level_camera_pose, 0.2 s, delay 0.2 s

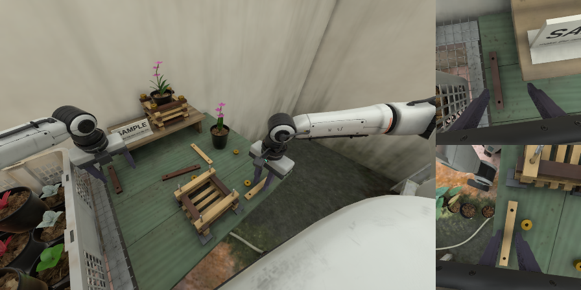R 163 481 302, 1 100 0, -62 1 78, 32. L -373 448 333, -13 98 16, 77 0 64, 89. Base. Camera 1304, 0 68 73, 100 0 0
R541620326501600500438501578032 L407612333487598516577500564089 B500500500

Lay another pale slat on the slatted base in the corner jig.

R541622326500600500438500578000
